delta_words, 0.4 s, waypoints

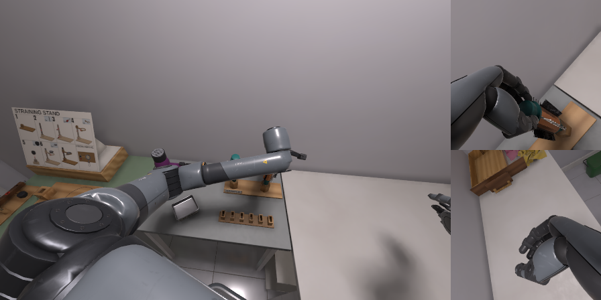R 589 415 213, 8 54 84, 69 58 -43, 17, tips 17 30 124, 25 64 124, 6 63 124, -13 40 66. L 207 517 458, 0 100 0, -38 0 -93, 26, tips 18 -26 123, 25 -67 124, 6 -70 124, -13 -42 57. Base. Camera 756, 0 70 71, 100 0 0

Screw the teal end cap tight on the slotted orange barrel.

R right 0 open 1t501500500i500500500m500500500r500500500 L up 1 away 1 cw 12 close 17t496481494i499510497m500511496r500499500
